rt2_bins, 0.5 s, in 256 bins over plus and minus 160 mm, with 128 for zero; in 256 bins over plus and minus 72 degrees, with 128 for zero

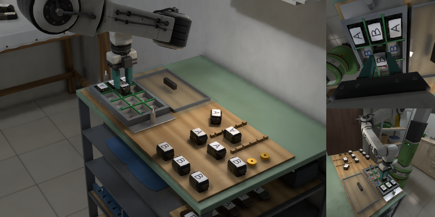R 657 375 79, 0 0 -100, 100 9 0, 36. Base. Camera 73 -993 871, 41 75 -52, 88 -47 1

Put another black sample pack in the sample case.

0 128 128 111 128 128 128 163 128 128 128
